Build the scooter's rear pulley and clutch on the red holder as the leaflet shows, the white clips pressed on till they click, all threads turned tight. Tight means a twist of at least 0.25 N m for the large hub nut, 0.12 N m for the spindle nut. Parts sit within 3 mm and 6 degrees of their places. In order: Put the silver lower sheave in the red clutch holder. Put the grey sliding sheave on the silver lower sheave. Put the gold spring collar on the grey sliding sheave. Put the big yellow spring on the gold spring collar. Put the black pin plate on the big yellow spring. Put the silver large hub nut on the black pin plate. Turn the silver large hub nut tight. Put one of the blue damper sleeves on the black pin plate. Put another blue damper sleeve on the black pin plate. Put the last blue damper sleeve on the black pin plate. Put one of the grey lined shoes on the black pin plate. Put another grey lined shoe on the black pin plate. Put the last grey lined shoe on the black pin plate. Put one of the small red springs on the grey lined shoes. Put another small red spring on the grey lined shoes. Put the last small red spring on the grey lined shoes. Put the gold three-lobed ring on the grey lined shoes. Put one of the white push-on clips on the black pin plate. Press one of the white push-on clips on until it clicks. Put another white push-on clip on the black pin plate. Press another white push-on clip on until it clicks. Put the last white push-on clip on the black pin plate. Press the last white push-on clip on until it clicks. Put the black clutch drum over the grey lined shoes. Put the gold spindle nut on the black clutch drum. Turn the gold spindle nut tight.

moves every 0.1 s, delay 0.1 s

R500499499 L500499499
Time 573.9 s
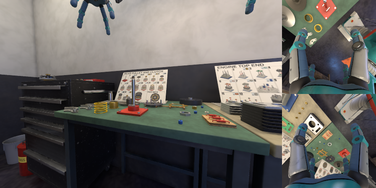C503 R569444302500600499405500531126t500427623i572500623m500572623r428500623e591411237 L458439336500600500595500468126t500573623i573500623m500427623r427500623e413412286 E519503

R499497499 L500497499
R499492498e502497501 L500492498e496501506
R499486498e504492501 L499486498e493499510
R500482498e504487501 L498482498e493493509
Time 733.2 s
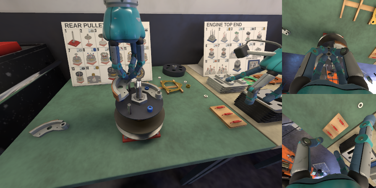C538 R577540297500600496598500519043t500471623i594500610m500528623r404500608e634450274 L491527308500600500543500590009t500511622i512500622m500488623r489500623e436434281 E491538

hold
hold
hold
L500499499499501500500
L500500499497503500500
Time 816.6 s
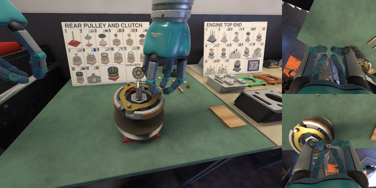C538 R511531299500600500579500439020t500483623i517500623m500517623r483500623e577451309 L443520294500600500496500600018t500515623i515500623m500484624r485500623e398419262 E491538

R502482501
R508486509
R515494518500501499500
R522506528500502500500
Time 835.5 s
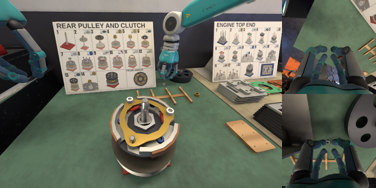C538 R530557358500600499583500444024t500481623i519500624m500519623r481500624e577474311 L443520294500600500496500600018t500515623i515500623m500484624r485500623e398419261 E491538

hold
hold
hold
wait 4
R499502497500512501500
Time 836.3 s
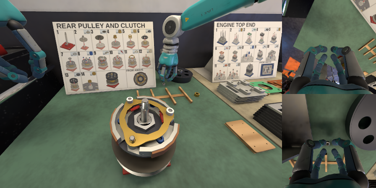C538 R530558358500600500583500444024t500481623i519500624m500519623r481500624e576476311 L443520294500600500496500600018t500515623i515500623m500484624r485500623e398419261 E491538

R498506494500523503500
R499509494500519502500
R500508497500509501500
R499507498500504501500
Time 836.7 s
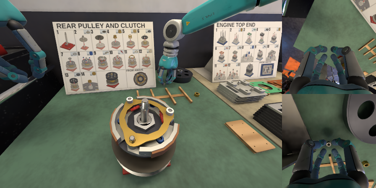C538 R529561356497600500567502426024t500481623i519500624m500519623r481500624e577477310 L443520294500600500496500600018t500515623i515500623m500484624r485500623e398419261 E491538

R500505499
hold
hold
hold
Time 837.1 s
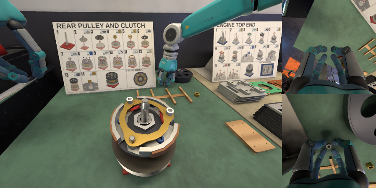C538 R529563356497600500565502424024t500481623i519500624m500519623r481500624e577479310 L443520294500600500496500600018t500515623i515500623m500484624r485500623e398419261 E491538

Rt500504498i494500497m500494497r507500497
Rt500515492i477500487m500478488r523500487
Rt500505498i491500496m500492497r509500496
Rt500515491i478500486m500478486r522500486
Rt500520485i469500472m500471474r531500472
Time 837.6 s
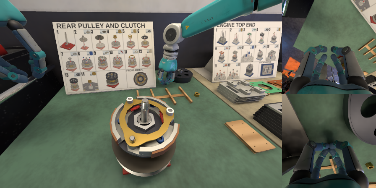C538 R529563356497600500565502424004t500490619i509500619m500508618r491500619e577479310 L443520294500600500496500600018t500515623i515500623m500484624r485500623e398419261 E491538

Rt500521484i468500471m500470472r532500470
R501499499500500499500t500511492i473500478m500478481r527500477
R503499499500500497500t500489507i508500505m500512507r492500504
R503500499500500496500i509500505r491500505
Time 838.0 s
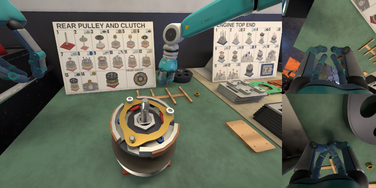C538 R530563356498600500565502424000t500495616i509500619m500503616r491500619e577478310 L443520294500600500496500600018t500515623i515500623m500484624r485500623e398419261 E491538

R500501499i510500505r490500505
R499503499t500492504i504500502r495500502
Rt500491504r499500500
Rt500490505i499500499r502500499
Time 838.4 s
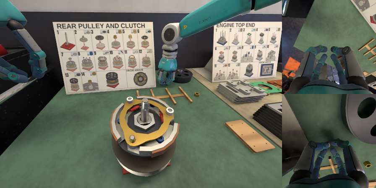C538 R530563357500600501565500424010t500491620i517500624m500514623r483500624e576478311 L443520294500600500496500600018t500515623i515500623m500484624r485500623e398419262 E491538

Rt500488506
Rt500487507
R499498498t500486507
R499488498t500485506
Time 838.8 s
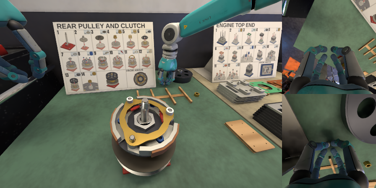C538 R530563357500600501565500424014t500487622i516500623m500515623r484500623e576478311 L443520294500600500496500600018t500515623i515500623m500484624r485500623e398419262 E491538

R500481499t500494502
R500478500t500504498
R500484499t500507497
R500492499t500507497
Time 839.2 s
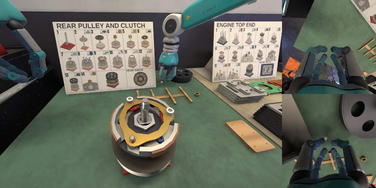C538 R530556357501600500565500424022t500479625i516500623m500515623r485500623e577474311 L443520294500600500496500600018t500515623i515500623m500484624r485500623e398419261 E491538

hold
hold
hold
R496504504500487504500t500497500i503500500m500504500r497500500
R493510509500477508500
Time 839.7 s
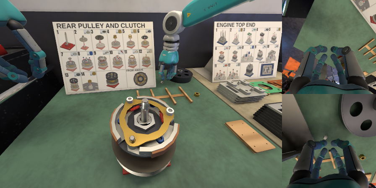C538 R530555356501600500565500424017t500484623i516500623m500515623r485500623e578473311 L443520294500600500496500600018t500515623i515500623m500484624r485500623e398419261 E491538

R495513507500481507500
R498512502500490504500
R499510500r499500500
R500507499500499500500
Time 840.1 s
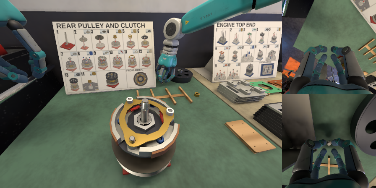C538 R527561359492600498582506443024t500481623i518500623m500518623r482500623e576479310 L443520294500600500496500600018t500515623i515500623m500484624r485500623e398419261 E491538

R500503499
hold
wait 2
Rt500504499i495500498m500495498r506500498
Rt500518491i475500486m500475486r525500486
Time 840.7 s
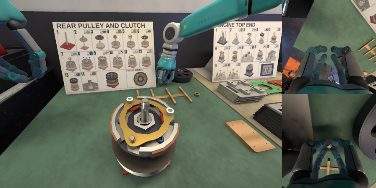C538 R527563359492600498583506444024t500481623i519500623m500519623r481500623e575481310 L443520294500600500496500600018t500515623i515500623m500484624r485500623e398419261 E491538

Rt500505498i493500497m500493497r507500497
Rt500516490i477500485m500477485r523500485
Rt500510494i483500489m500485491r517500489
Rt500508496i487500493m500489494r513500493
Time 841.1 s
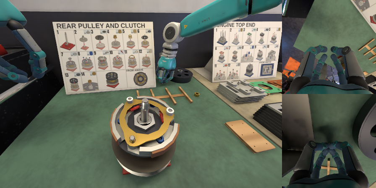C538 R527563359492600498583506444002t500491619i508500618m500507617r493500618e575481310 L443520294500600500496500600018t500515623i515500623m500484624r485500623e398419261 E491538

R502501500500500499500t500491505i509500505m500510506r491500505
R505501500501500497500t500496503i502500502m500503503r498500502
R508501500501500495500
R508499501501500494500t500502500i497500499m500497499r503500499
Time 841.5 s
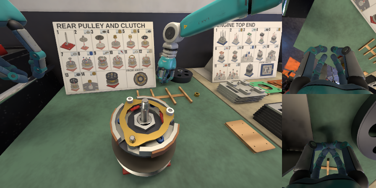C538 R528563359494600499583505444008t500488621i510500620m500510620r490500620e575481310 L443520294500600500496500600018t500515623i515500623m500484624r485500623e398419261 E491538

R504499500501500495500m500498499
R500501499t500499501i501500501m500501501r500500501
R498501499
Rt500499500
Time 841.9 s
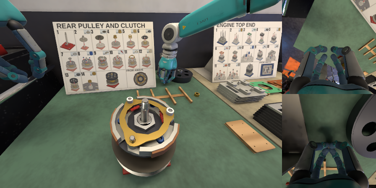C538 R530563360500600500583500444006t500489621i509500620m500509620r491500620e574480310 L443520294500600500496500600018t500515623i515500623m500484624r485500623e398419261 E491538

R499501499t500496501i506500503m500506502r493500503
Ri507500503r492500503
Ri508500503r491500503
Rr496500501
